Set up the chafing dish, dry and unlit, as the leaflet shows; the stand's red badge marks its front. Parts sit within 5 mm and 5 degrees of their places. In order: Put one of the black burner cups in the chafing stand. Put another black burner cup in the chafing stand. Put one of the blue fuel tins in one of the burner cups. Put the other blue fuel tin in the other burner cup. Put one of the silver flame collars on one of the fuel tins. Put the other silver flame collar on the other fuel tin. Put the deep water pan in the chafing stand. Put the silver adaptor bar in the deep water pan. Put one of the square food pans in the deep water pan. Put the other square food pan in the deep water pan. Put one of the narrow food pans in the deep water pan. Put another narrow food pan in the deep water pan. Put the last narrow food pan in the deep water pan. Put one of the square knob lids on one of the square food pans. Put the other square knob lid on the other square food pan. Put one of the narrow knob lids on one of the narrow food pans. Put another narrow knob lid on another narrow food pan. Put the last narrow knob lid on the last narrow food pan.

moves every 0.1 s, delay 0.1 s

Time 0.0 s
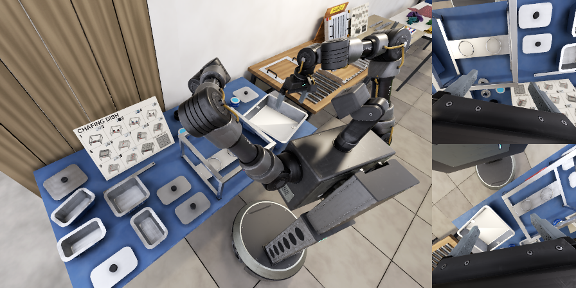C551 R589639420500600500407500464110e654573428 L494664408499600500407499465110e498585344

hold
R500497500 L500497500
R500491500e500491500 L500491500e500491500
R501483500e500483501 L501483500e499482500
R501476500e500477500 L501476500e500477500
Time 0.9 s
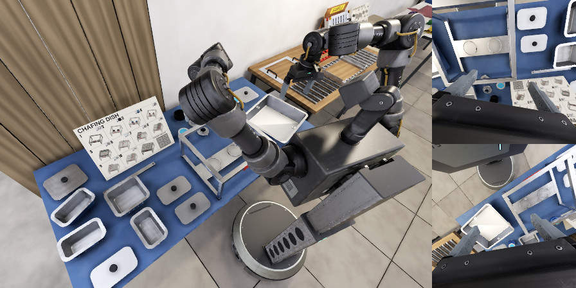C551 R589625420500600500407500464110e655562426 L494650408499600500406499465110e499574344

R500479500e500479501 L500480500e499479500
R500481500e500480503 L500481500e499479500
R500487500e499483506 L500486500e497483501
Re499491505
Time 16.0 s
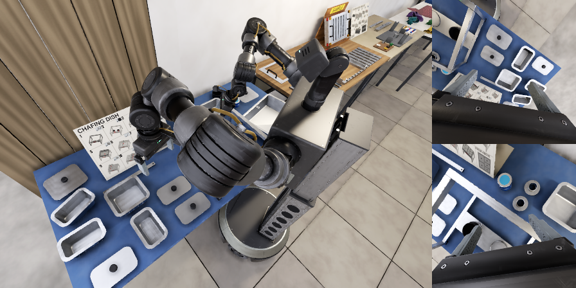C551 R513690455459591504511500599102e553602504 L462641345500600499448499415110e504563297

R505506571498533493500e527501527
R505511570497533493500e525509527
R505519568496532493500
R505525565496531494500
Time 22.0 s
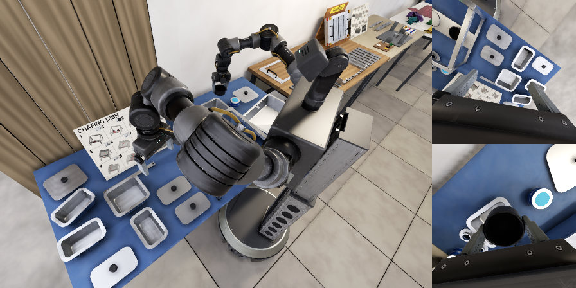C551 R522705527499600501593500537075e580617531 L462641345500600499448499415110e504563297

R503470439499468499500e491466485
R504471439499467499500e489470484
R504473437499466499500e486474482
R503478437499466499500
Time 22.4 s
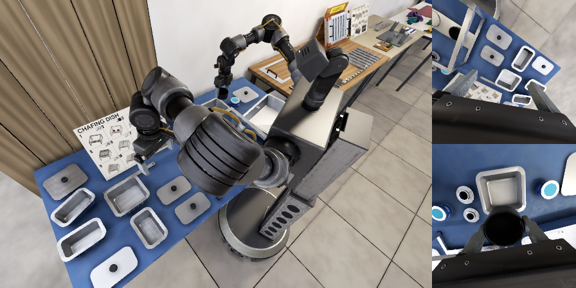C551 R523693502499600501567500575075e577604526 L462641345500600499448499415110e504563297

R503485435499465499500
R503492433499464499500
R503496432500464499500
R503498432500464499500
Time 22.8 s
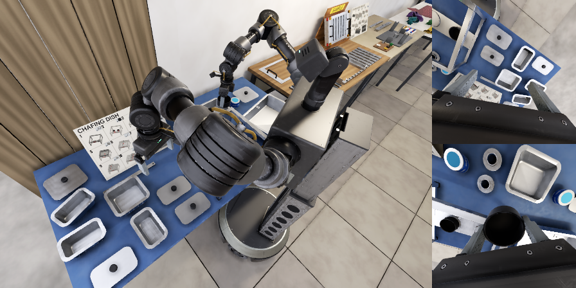C551 R525688476499600501522500597075e569597516 L462641345500600499448499415110e504563297

R504500434499465499500e466492461
R504505435499465499500e466495458
R503518444499470500500
R502535453499475500500
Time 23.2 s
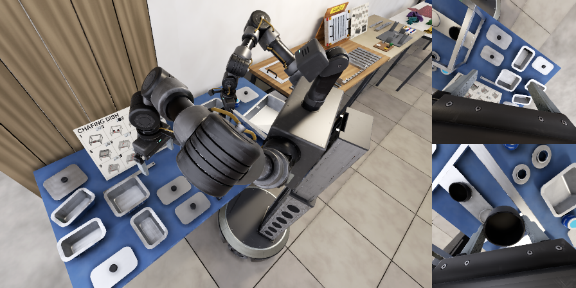C551 R526689449500600501472499596075e554594500 L462641345500600499448499415110e504563297

R502550464500480500500
R501558471500484500500
R501558475499487500500
R501554478499488500500
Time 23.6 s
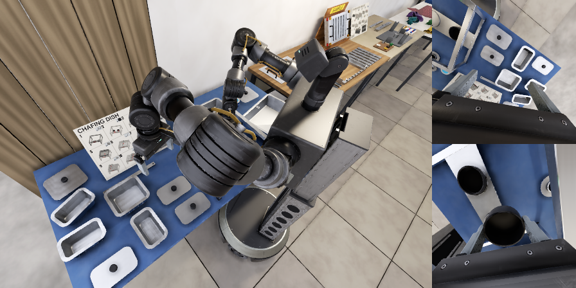C551 R527710434500600500447500585075e540607487 L462641345500600499448499415110e504563297

R502543483500491501500
R501530488500494501500
R501516494500496500500
R500506498
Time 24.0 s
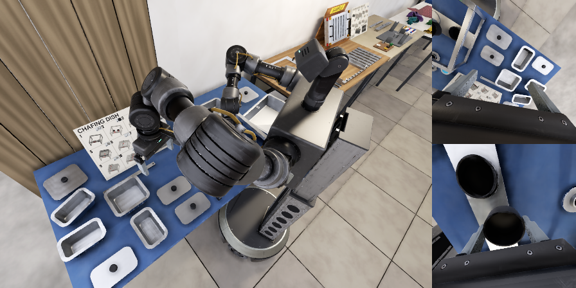C551 R527726427500600500437500578075e533623479 L462641345500600499448499415110e504563297

hold
hold
hold
R510500502
R521501505
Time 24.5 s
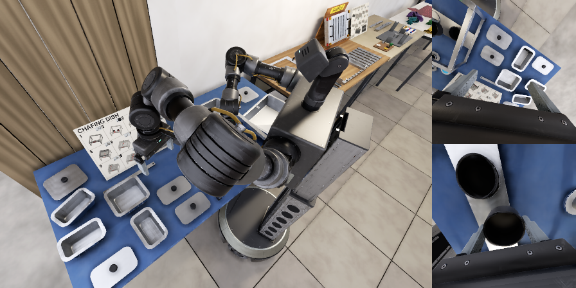C551 R527726427500600500436500577075e533625479 L462641345500600499448499415110e504563297

R532504508
R537507509
R531514507
R521519504
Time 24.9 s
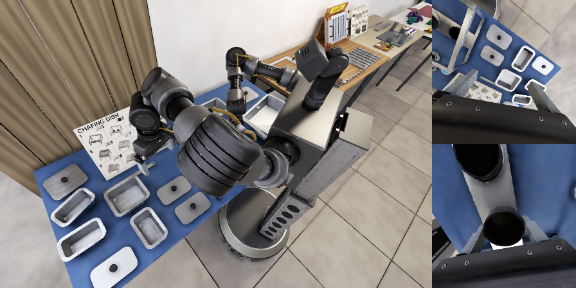C551 R539728430500600500436500577075e534627482 L462641345500600499448499415110e504563297

R510519502
R503515501
R500511500
R500508500
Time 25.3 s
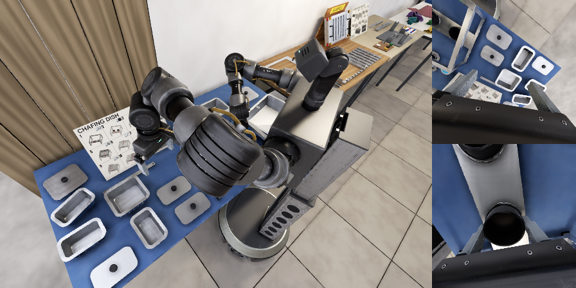C551 R544736431500600500437500577075e534635482 L462641345500600499448499415110e504563297

R500504500
R500503500
hold
hold
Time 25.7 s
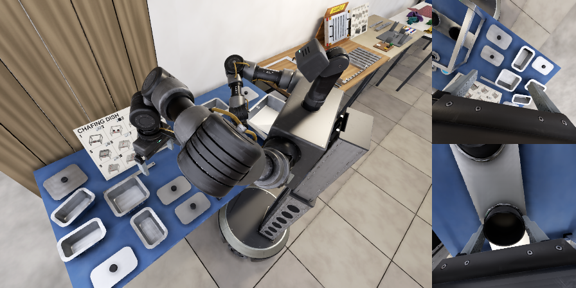C551 R544737431500600500437500577075e534636482 L462641345500600499448499415110e504563297

R500501500500500500518
R500500500
hold
hold
hold
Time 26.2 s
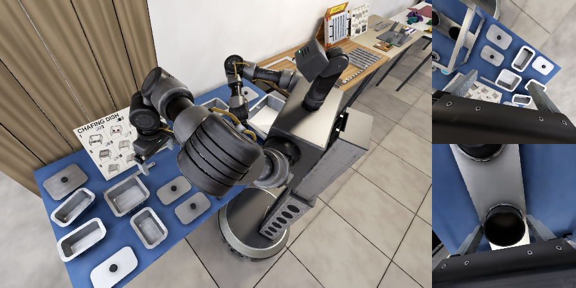C551 R544737431500600500437500577093e533636482 L462641345500600499448499415110e504563297

hold
hold
R500488500
R500475501500500501503
R496460502500501501500
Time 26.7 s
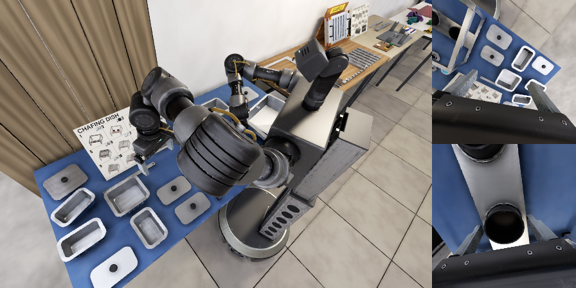C551 R544734431500600500437500577093e533635482 L462641345500600499448499415110e504563297

R491449503499502501500
R481443506498504501500
R474444510498505502500e520448517
R469445512498506503500e523451517
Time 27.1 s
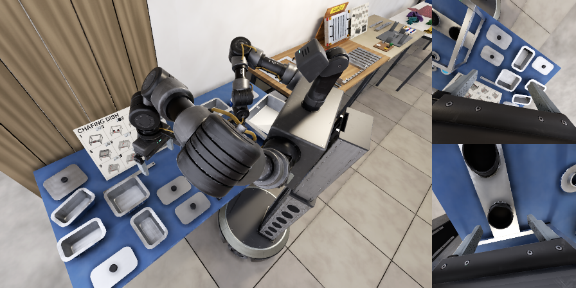C551 R539713433498600499440500580096e537617486 L462641345500600499448499415110e504563297

R465446512498507503500e524457516
R458454515497508504500e523469517
R450465518497510505500e517481514
R443480521497511506500e509495510
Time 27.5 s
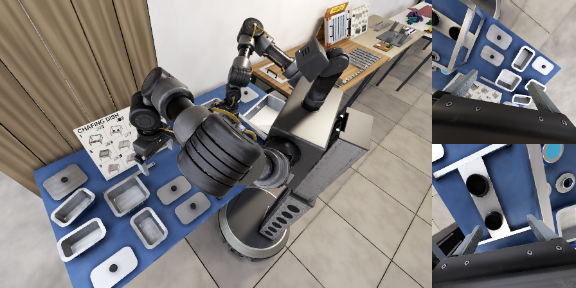C551 R523693439492600496448500586096e546599493 L462641345500600499448499415110e504563297

R439492522497511506500e501505505
R437498523497512507500
R437499523497512507500
R438501523498512507500
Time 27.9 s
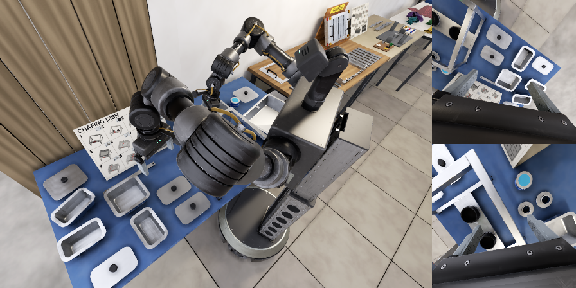C551 R498689448483598493463500593096e548599496 L462641345500600499448499415110e504563297

R441506522498512507500
R450520519499510507500
R462535515499507506500
R474550510500505504500
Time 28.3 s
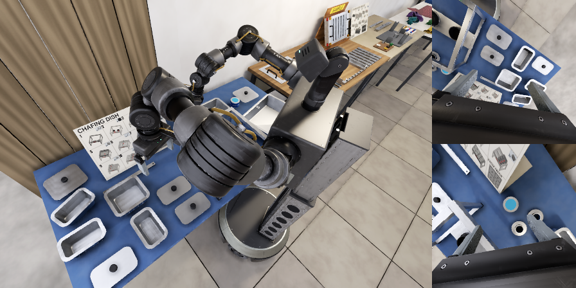C551 R475693456474596494478500597096e543606493 L462641345500600499448499415110e504563297

R482559507500504503500
R487560504500503502500e489542493
R489555503500502502500e491539492
R492543502e494530494
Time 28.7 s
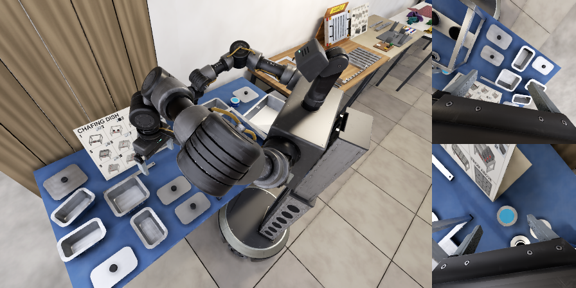C551 R468716459471596494483501599096e538623491 L462641345500600499448499415110e504563297

R495529501500501502500
R498515501
hold
hold
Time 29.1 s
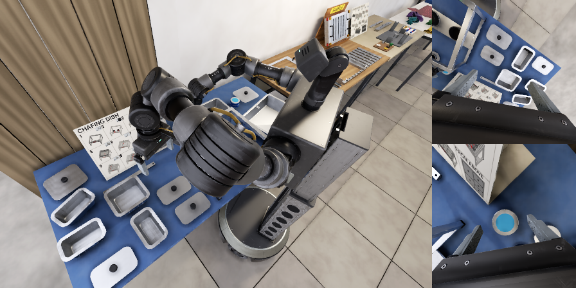C551 R466726460470595495484500599096e536632489 L462641345500600499448499415110e504563297

R500500499
hold
hold
R500512500
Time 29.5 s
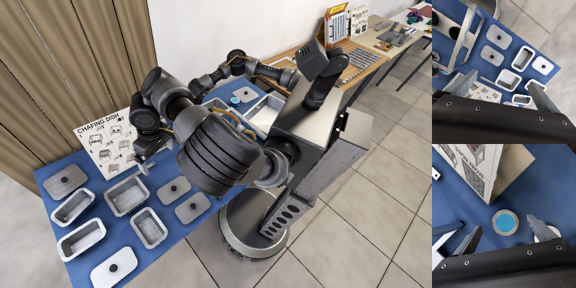C551 R466726460469595495484500599096e536632489 L462641345500600499448499415110e504563297

R500523499501500500460
R500527499501500500460
R500521500500500500460
R500513501500500500464
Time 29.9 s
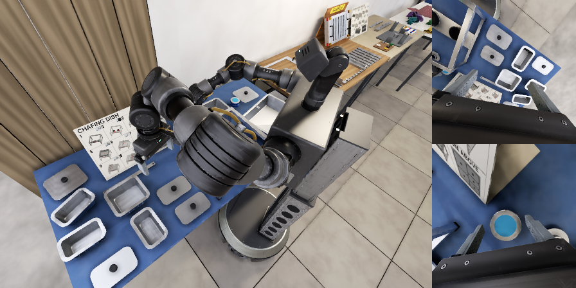C551 R465735459469595496484499599081e536638487 L462641345500600499448499415110e504563297

hold
hold
hold
hold
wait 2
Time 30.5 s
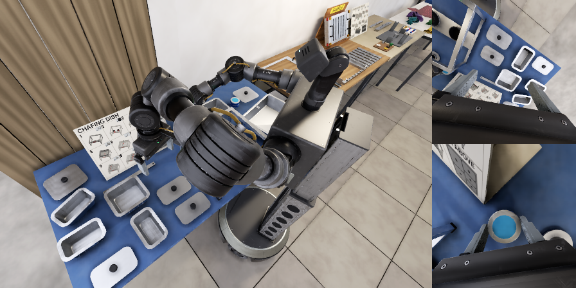C551 R465736459469595495484500599067e535640486 L462641345500600499448499415110e504563297

R501488500
R501473500
R499454500
R501445500
R501450499
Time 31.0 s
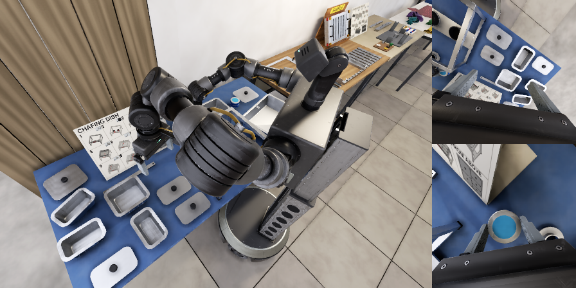C551 R465727460469595496484499599067e536633488 L462641345500600499448499415110e504563297

R501466500
R500483500
hold
hold
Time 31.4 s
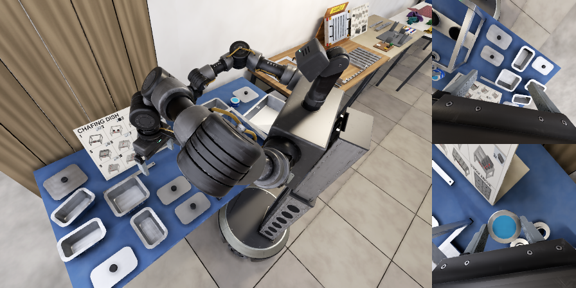C551 R466712459469595496484499599067e538623490 L462641345500600499448499415110e504563297

hold
R503488497500499500500
R506475493499498500500
R510459489499497500500e507468502
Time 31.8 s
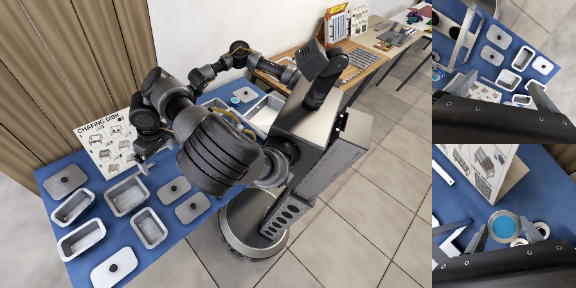C551 R466710459470595495483500599067e538622490 L462641345500600499448499415110e504563297

R513449485500495500500
R516442481500494500500
R521446477500493499500
R528460469500490500500
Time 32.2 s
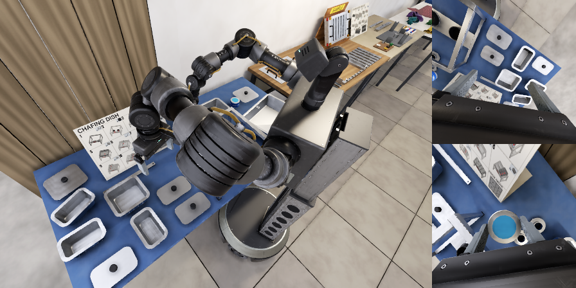C551 R471691453470595493477500597067e542607490 L462641345500600499448499415110e504563297

R535475460500487500500
R541490454500485499500
R543500451500485499500
R540516453500486500500e494501489
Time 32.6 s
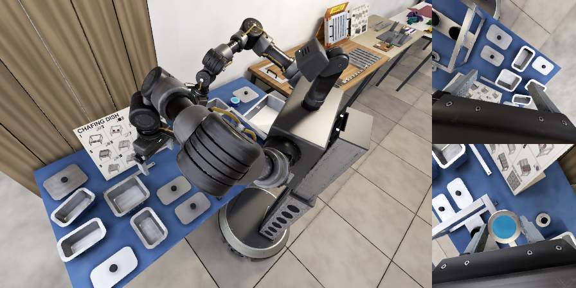C551 R484679438471595488461500592067e545598490 L462641345500600499448499415110e504563297

R537531457500487500500
R530545467499489499500
R524553474499491499500
R520554478500493499500
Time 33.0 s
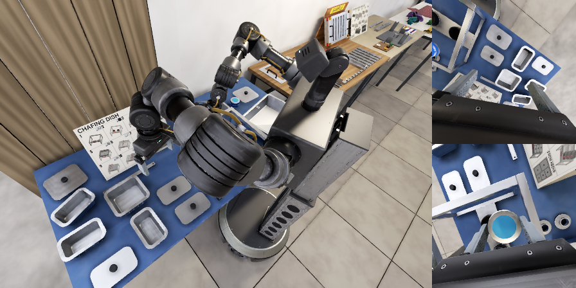C551 R499690421474595483445499584067e541602485 L462641345500600499448499415110e504563297

R518549480500494500500
R514537484500495500500
R510523490500497500500
R505511496
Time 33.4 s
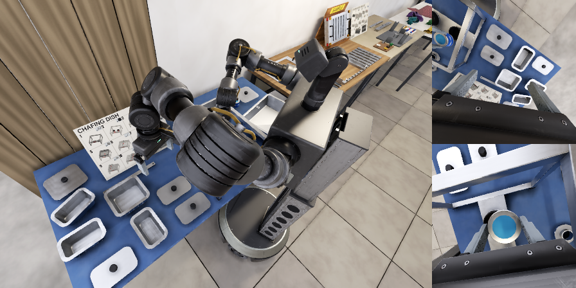C551 R507711412476595481438500578067e534618480 L462641345500600499448499415110e504563297

hold
hold
hold
hold
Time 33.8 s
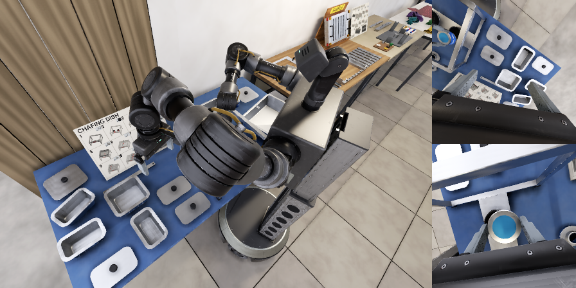C551 R508714411476595481437500578067e533620479 L462641345500600499448499415110e504563297

R507503492500499501500
R513508485
R513514484
R508517489e495513489
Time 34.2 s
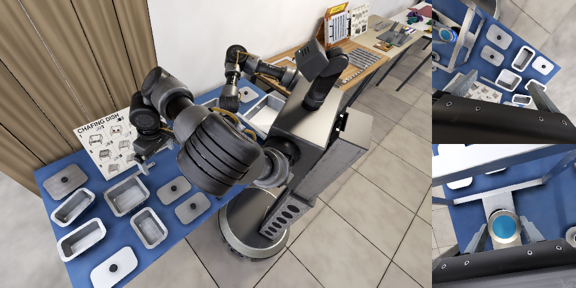C551 R511716408476595481436499577067e532622476 L462641345500600499448499415110e504563297

R504518495e497511494
R502516499
R501517501
R500518500
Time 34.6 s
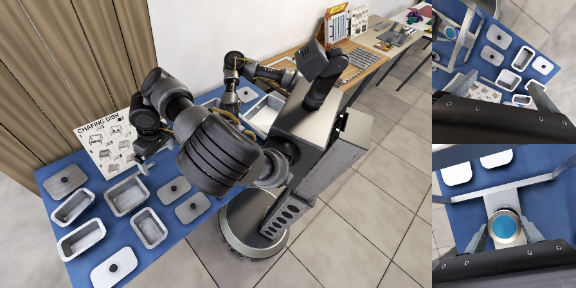C551 R513723405476595481436500577067e531627473 L462641345500600499448499415110e504563297

R500516500
R500511500
R500505500
hold
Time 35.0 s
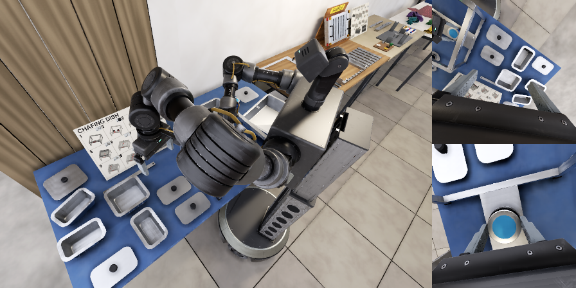C551 R512729405476595481436500577067e530633473 L462641345500600499448499415110e504563297

hold
hold
R501501500500500500519
R501500500
R500499500
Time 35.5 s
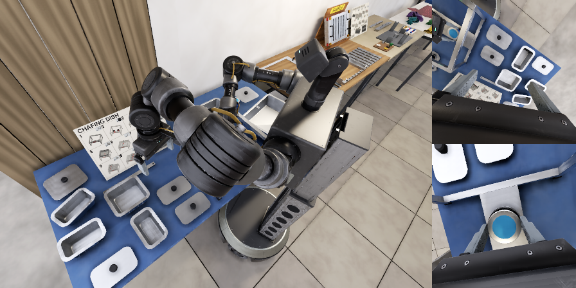C551 R512729405476595480436500577072e530633473 L462641345500600499448499415110e504563297

hold
hold
hold
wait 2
R501488501
